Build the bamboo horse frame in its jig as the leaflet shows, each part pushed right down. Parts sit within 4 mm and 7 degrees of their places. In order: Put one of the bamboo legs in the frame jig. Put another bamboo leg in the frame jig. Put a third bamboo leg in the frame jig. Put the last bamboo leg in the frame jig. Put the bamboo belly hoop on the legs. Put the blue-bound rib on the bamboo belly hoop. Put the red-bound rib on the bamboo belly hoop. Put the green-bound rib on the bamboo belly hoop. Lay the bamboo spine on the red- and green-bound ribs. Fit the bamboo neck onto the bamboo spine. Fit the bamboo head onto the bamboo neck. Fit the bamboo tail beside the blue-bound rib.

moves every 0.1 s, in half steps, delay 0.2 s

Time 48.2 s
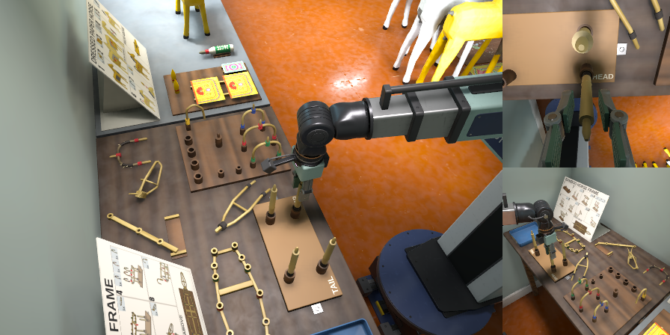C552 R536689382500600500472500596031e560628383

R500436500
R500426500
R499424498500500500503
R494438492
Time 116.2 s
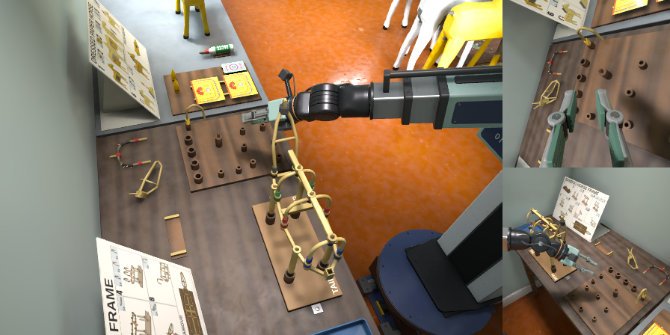C552 R503678432426559532567559546024e570638407

R413542495452488509500
R412542492450486510500
R410542488451486512500
R411542484451486512500
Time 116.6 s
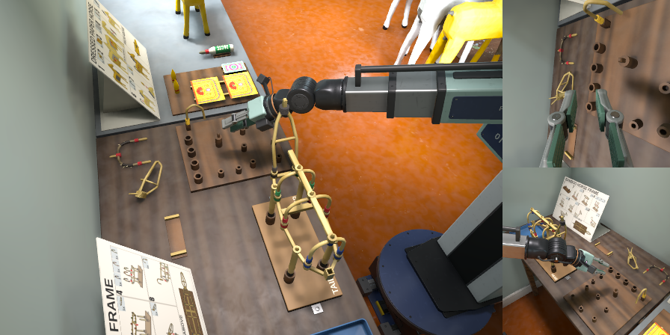C552 R489685432422561511561573532024e559643418

R410542482451486512500
R412542481450486510500
R413542478450486510500
R411542475450488510500
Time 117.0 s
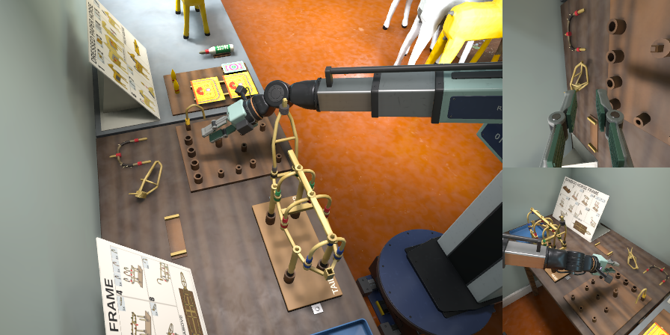C552 R475692430418556489555582515024e546651427

R404546469452488509500
R398550465455488511500
R397550461465490508500
R404548462476494506500
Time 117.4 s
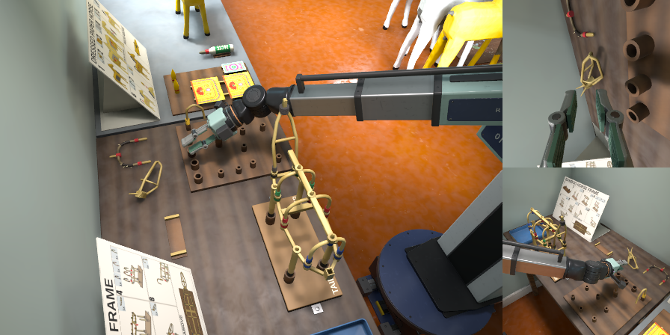C552 R458700424417545467549587493024e527666436

R423538467486496504500
R444526476
R469514487
hold
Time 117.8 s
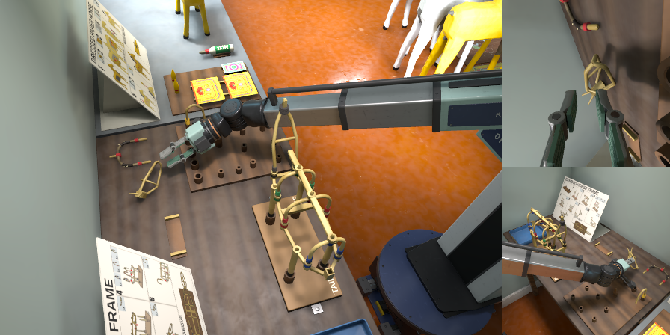C552 R445706419417539460547587485024e516675435

hold
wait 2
R494504496
R484508494501500497500
R473514488
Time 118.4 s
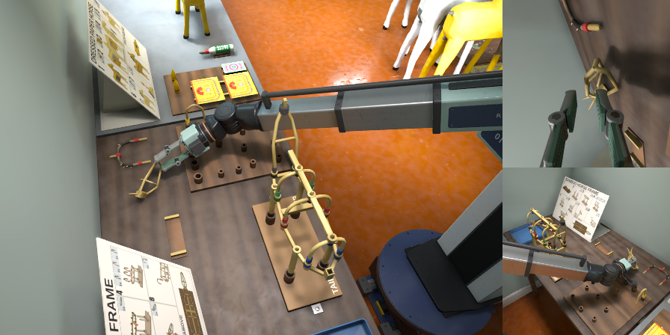C552 R442707418417538460547587485024e512677434

R465518484
R467516484
R473514488
R484508494
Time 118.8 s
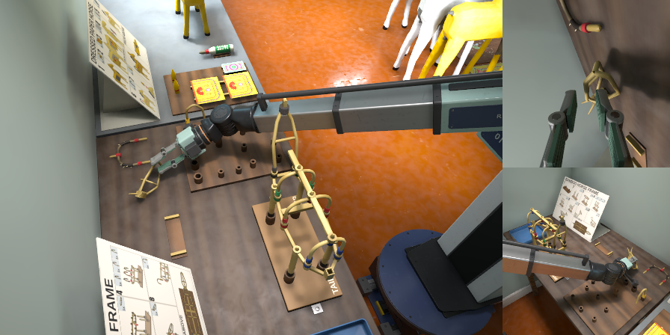C552 R438710416417539460548586485024e507679432

R492504497
hold
R500500500500500500476
R500500500
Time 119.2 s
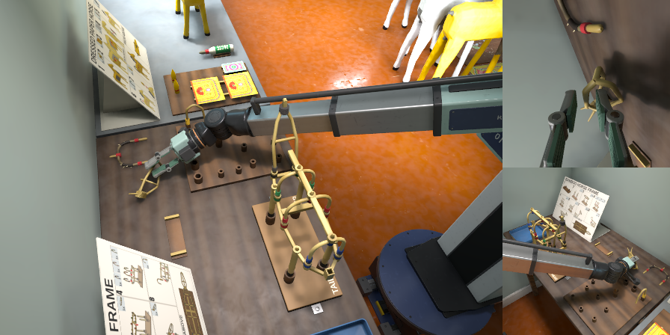C552 R436711415417539460548586485024e505680432

hold
hold
hold
hold
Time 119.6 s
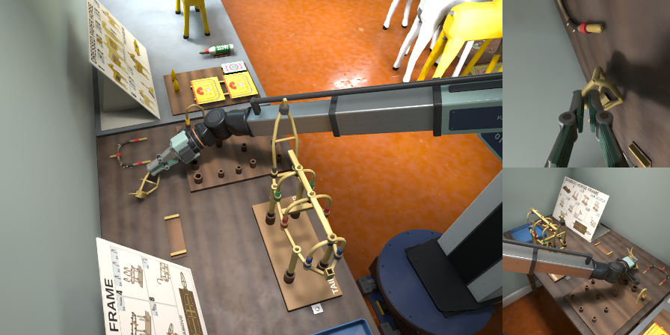C552 R436711415417539460548586485005e505680432

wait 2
R500488500
R503476501
R514462503498498501500
R533450506494494500500
R556432509485486500500
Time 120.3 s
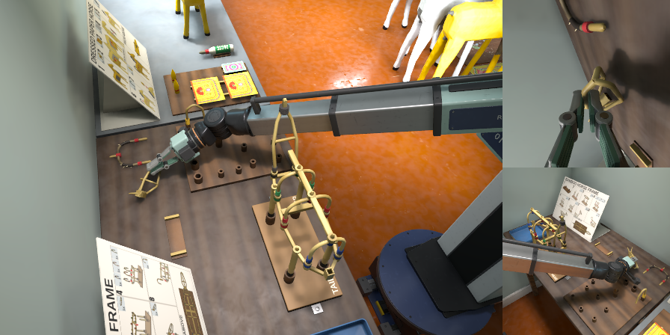C552 R436709415417539460548586485005e506677432

R578414510477480501500
R593400510472476501500
R600392510472474501500
R599388508472474501500
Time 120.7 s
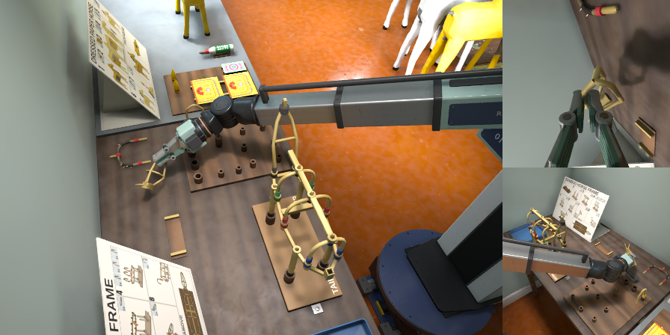C552 R445698416420535451549585481005e514668438

R598386506472476501500
R595382503474476500500
R595380503474478500500
R594382502474478500500
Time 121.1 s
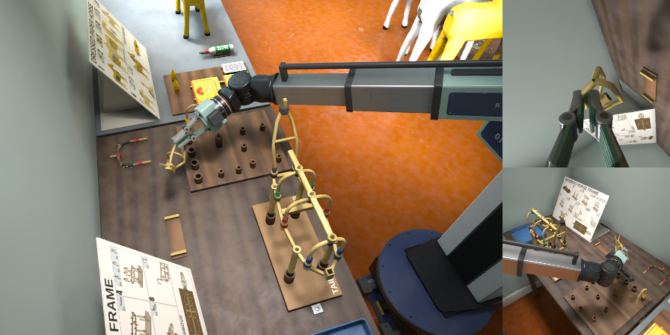C552 R459682418427528437552582476005e523659445

R596382501474478500500
R598384500475478502500
R600384499475476502500
R602388500474476500500
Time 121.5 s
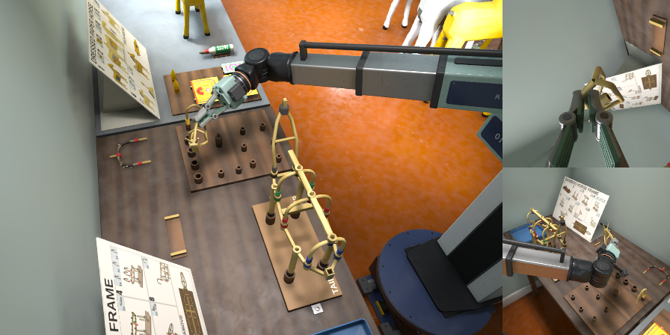C552 R476660418437517425556578471005e536644451

R605390501472476501500
R612398503472476501500
R614404504472476501500
R615420506477480501500
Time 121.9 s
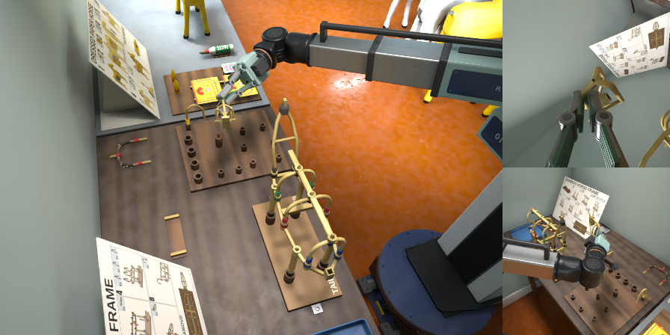C552 R493642418447505416559573467005e546634455

R606436505483484501500
R585464505489490500500
R558486504
R531500502
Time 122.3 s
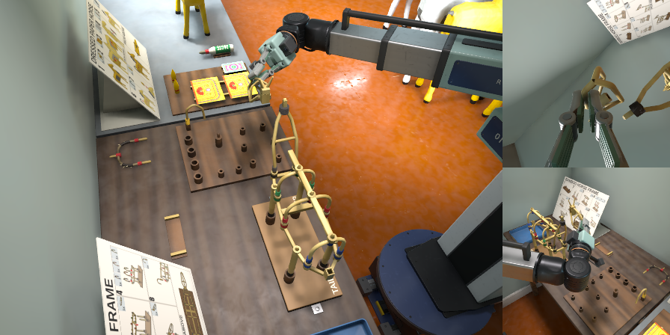C552 R509630419455495411563570465005e556630457

hold
hold
hold
hold
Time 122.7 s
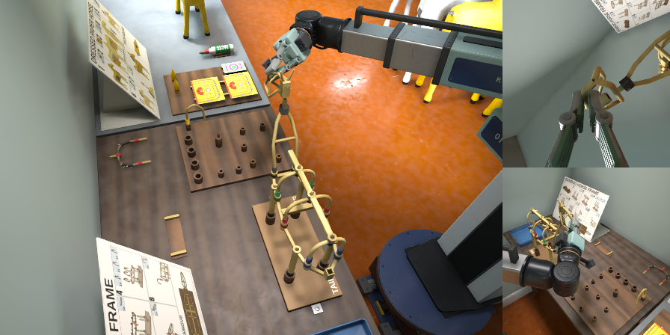C552 R517629420457493410563569465005e562629458

R503506501
R503512503
R503516503
R503518503
R503520501
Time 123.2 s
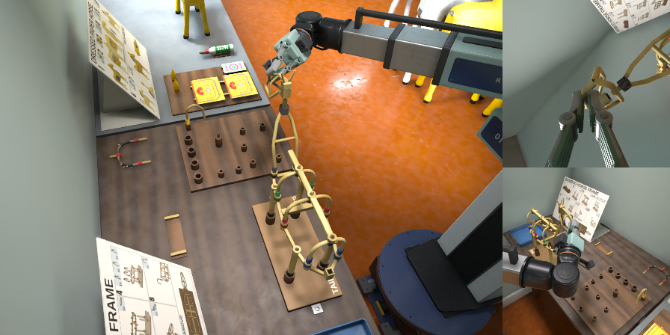C552 R517630420457493410563569465005e562630458

R502520499
R501524497
R499526498
R499524498
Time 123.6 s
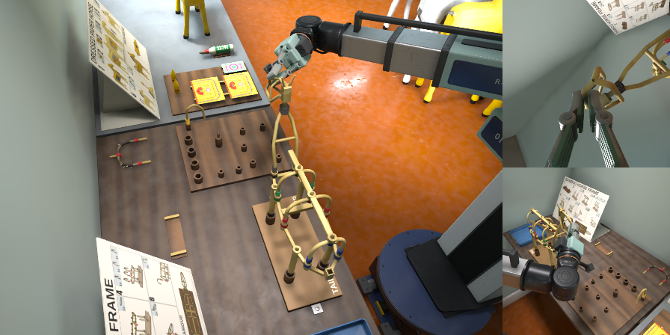C552 R518633420457493410563569465005e563633458

R500516500
hold
hold
hold
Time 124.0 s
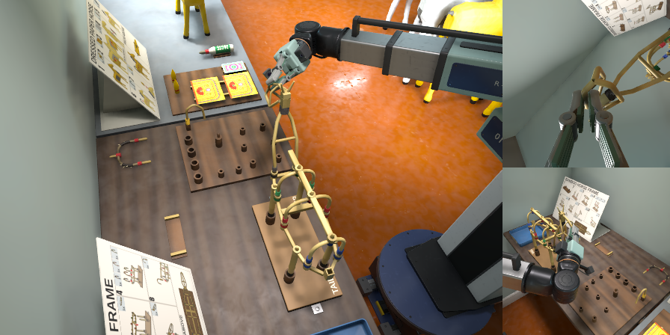C552 R517636420457493410563569465005e562636458

hold
R500500500501502502516
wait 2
R500500500500500500500
hold
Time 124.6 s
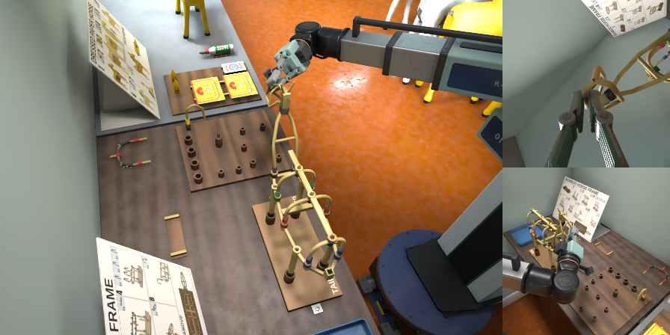C552 R518636420457493410563569464020e563636458

hold
R505502511
R511502521500500500508
R519506540502498499500
R521510550504496500500
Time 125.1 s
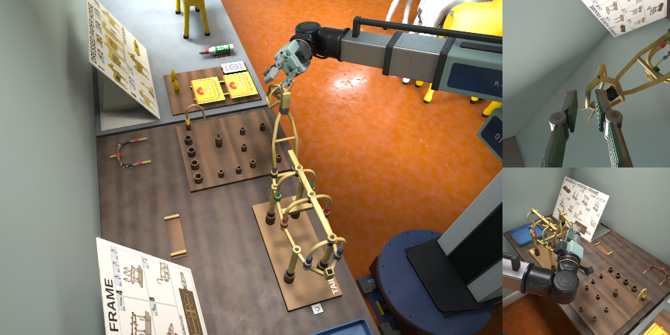C552 R518637420457493410563569464022e563636458

R514522555512492503500
R501534549520486507500
R490546543530480509500
R481552536535476511500
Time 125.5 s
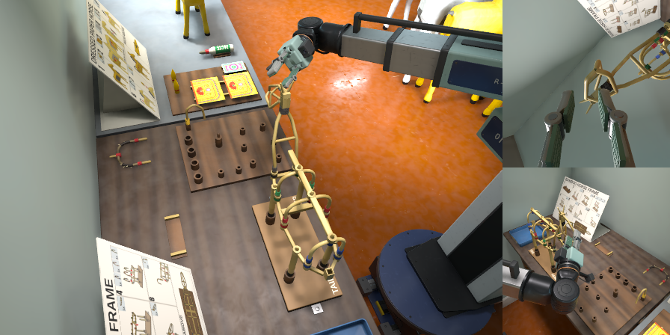C552 R521639428459496409563571469030e563637467

R475554532539472514500
R468556531540472513500
R460556530540472513500
R455558528542472513500
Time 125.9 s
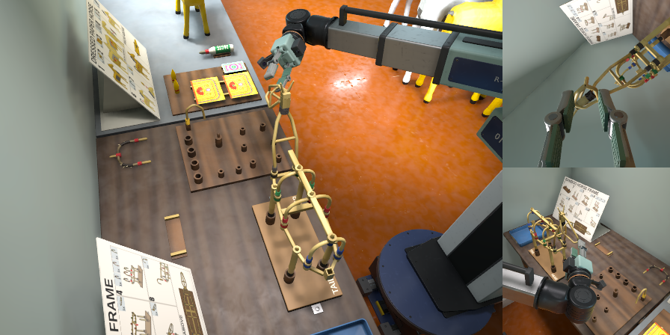C552 R518646434469509405561578488030e556637473

R448558526542472513500
R444558526542472513500
R438556524540472513500
R434554524540474513500
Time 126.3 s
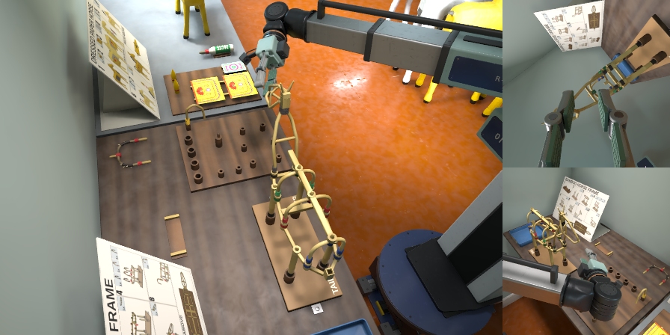C552 R511655438483529406555582515030e542635478

R430552523540474513500
R427550522540474513500
R425548523542472513500
R425546523542472513500
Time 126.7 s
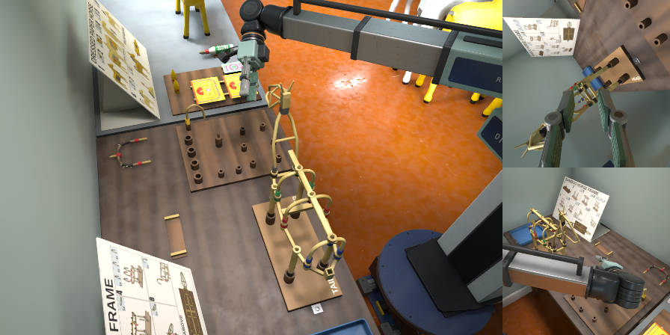C552 R499665442495551414543579544030e521633478

R423542524542472513500
R423540524540474513500
R423538524540474513500
R424536526540474513500
